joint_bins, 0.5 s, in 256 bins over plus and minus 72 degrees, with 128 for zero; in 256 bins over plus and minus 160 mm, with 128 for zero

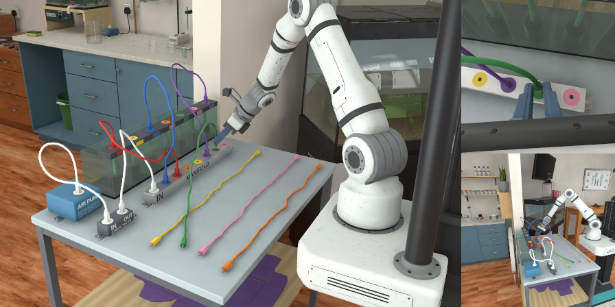R joints 33 35 111 84 30 -124, 670 -239 71, 61 17 -77, 26 -96 0, 14. Torso joints 492. Camera -60 984 671, 44 -79 -42, -87 -50 2

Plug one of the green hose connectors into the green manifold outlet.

128 131 128 133 128 122 0 128
